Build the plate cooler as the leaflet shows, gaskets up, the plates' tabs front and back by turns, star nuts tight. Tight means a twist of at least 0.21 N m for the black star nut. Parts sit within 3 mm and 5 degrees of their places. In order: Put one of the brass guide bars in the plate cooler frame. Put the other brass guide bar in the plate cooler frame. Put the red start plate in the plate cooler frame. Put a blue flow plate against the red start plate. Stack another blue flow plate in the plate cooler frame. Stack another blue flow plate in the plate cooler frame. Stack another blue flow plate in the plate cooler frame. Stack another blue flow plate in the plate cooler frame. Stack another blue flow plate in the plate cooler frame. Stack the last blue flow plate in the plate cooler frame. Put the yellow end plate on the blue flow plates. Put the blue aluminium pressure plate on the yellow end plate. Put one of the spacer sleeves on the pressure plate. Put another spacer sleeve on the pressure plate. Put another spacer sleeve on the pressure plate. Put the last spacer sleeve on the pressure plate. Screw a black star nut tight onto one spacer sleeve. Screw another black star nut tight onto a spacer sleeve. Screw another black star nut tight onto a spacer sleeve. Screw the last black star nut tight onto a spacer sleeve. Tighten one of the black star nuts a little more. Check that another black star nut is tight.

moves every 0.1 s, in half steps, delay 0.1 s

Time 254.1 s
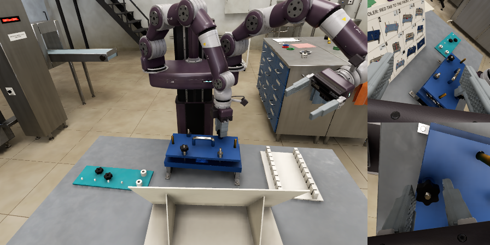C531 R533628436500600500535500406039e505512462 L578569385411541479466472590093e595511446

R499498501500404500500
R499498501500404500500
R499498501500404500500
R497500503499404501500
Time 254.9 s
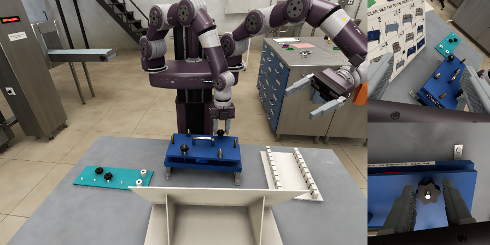C531 R533628436500600500600500501039e505511463 L578569385411541479466472590093e595511446

R499498501500502500461
hold
hold
hold
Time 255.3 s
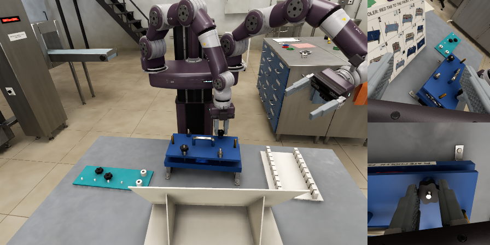C531 R533628436500600500600500501028e505512462 L578569385411541479466472590093e595511446

R501498501499508499500
R501498501499546499500
R501498501499586499500
R501498501499610499500
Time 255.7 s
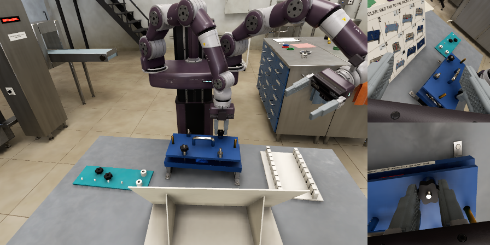C531 R533628436500600500599500489028e505512463 L578569385411541479466472590093e595511446

R501498501500608497500
R501498501500570497500
R501498501499530499500
hold
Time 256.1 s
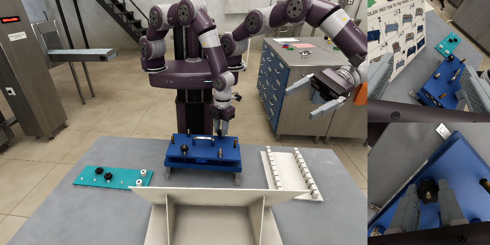C531 R533628436499600500571500430028e505512463 L578569385411541479466472590093e595511446

hold
R501498501500546497500
R501498501500592497500
R501498501500614497500
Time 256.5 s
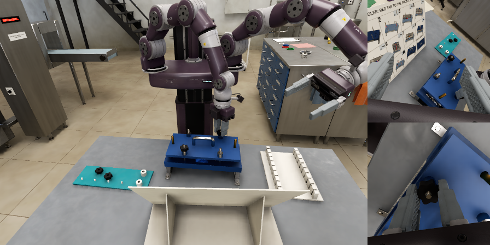C531 R533628436499600500553500415028e505512463 L578569385411541479466472590093e595511446

R501498501500608497500
R501498501500572497500
hold
hold
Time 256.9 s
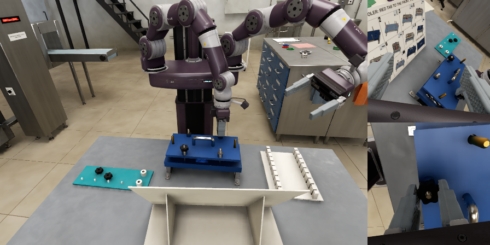C531 R533628436499600500496500400028e505512463 L578569385411541479466472590093e595511446

hold
R501498501500528497500
R501498501500554497500
R501498501500566497500
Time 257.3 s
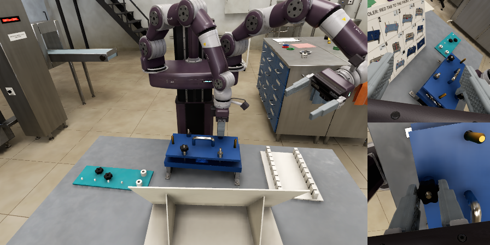C531 R533628436499600500483500401028e505512463 L578569385411541479466472590093e595511446

R501498501500562497500
R501498501500542497500
hold
hold
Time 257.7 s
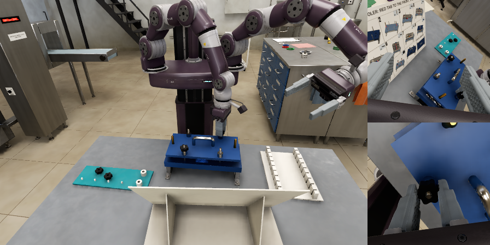C531 R533628436499600500451500413028e505512462 L578569385411541479466472590093e595511446

hold
R501498501499464499514
R501498501499424499511
R500498500499404499500
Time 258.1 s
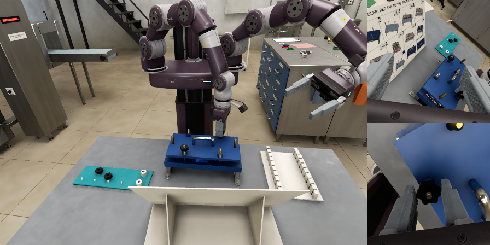C531 R533628436499600500466499406042e505512463 L578569385411541479466472590093e595511446

R499498501500404500500
R497498503500404500500
R497498503500404500500
R497498503500404500500
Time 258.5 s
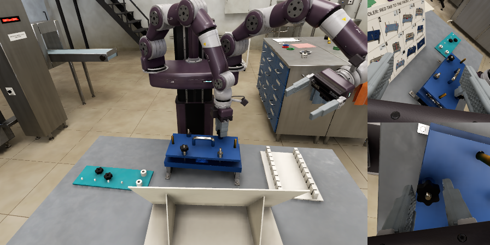C531 R533628436500600500526500403039e505512463 L578569385411541479466472590093e595511446

R499498501499404501500
R499498501499402501500
R499498501500402500500
R497498503500404500500
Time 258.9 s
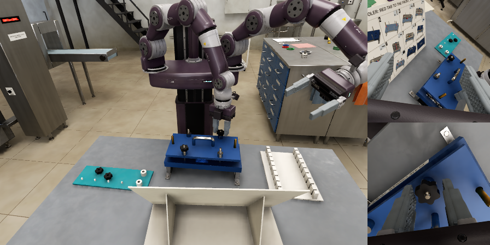C531 R533628436500600499587500450039e505512463 L578569385411541479466472590093e595511446

R497500503499410501500
R499500501499442501500
R499498501500476500500
hold
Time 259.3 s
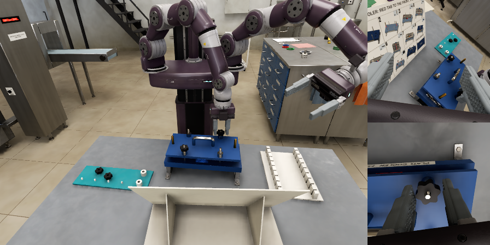C531 R533628436500600499600500500039e505512463 L578569385411541479466472590093e595511446

R497498503500502500461
R497498503500502500500
hold
hold
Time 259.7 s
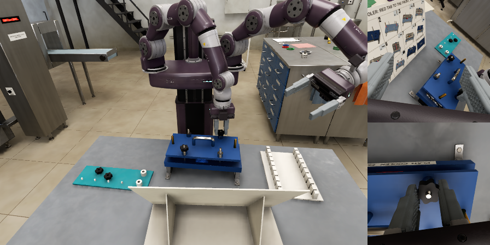C531 R533628436500600500600500500029e505512463 L578569385411541479466472590093e595511446

R500498503500508500500
R500498503500546500500
R500498503501588499500
R500498503500612497500
R501498501500610497500
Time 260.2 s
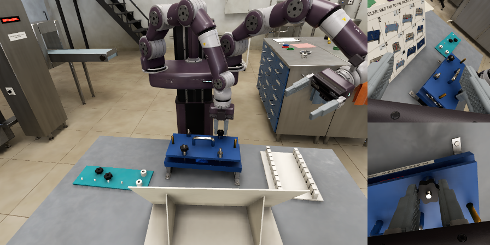C531 R533628436500600500596500471029e505512463 L578569385411541479466472590093e595511446

R501498501499574499500
R500498500
hold
hold
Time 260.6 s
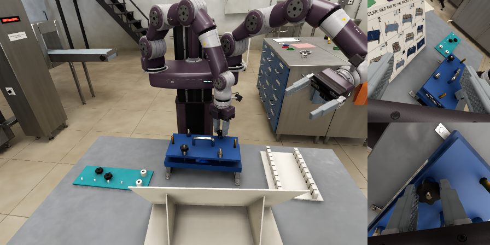C531 R533628436499600500569500428033e505512463 L578569385411541479466472590093e595511446

R500498500500502497515
R500498500500502497507
R499498501500502500500
hold
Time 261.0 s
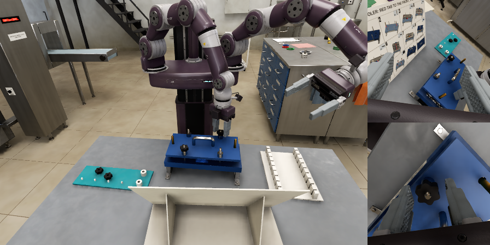C531 R533628436500600500569500427046e505512463 L578569385411541479466472590093e595511446

hold
hold
R496484501
R494460500
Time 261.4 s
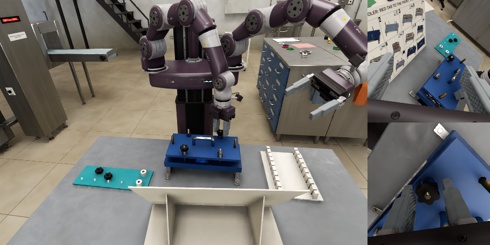C531 R533628436500600500568500427039e505512463 L578569385411541479466472590093e595511446

R472444497500498500500
R434448486500492500500
R398464479500484500500
R382482473500478500500
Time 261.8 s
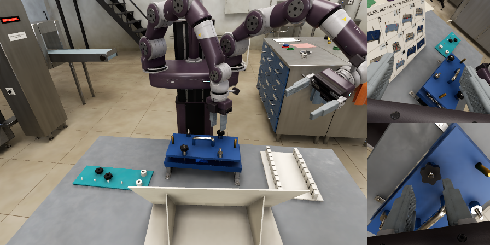C531 R527619434500600500570500429039e499504464 L578569385411540479466472590093e595511446

R372494472500472503500
R370498470500466503500
R372498472500462503500
R372498472500460503500
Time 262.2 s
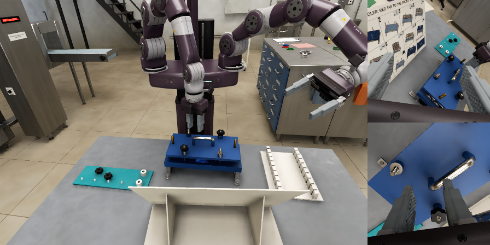C531 R502616428501600500582499443039e484499460 L578569385411541479466472590093e595511446

R372500472500458503500
R369500472499456504500
R369504472497456503500
R372510472499456501500
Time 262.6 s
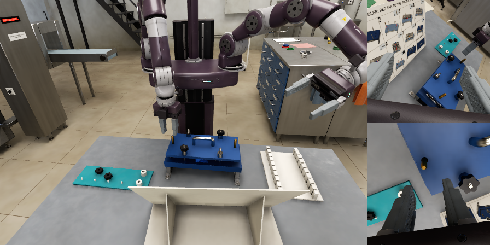C531 R477616422501600500595499470039e469498456 L578569385411541479466472590093e595511446

R372520472500456503500
R373528473499456504500
R377538474499458504500
R382550473499460504500
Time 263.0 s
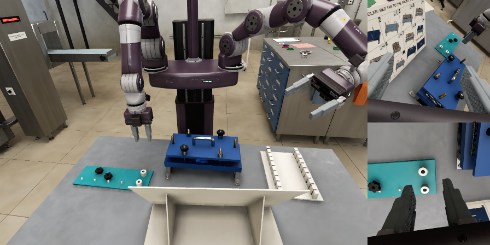C531 R454619416502600500600498497039e453502451 L578569385411541479466472590093e595511446

R386562475500464503500
R391572477500468503500
R401578479499472504500
R411584481499480504500
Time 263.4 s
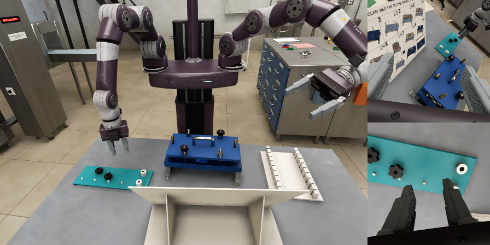C531 R429632410502600501596498527039e439515445 L578569385411541479466472590093e595511446

R431580486497488503500
R458570494499494501500
R480548497
R493522501
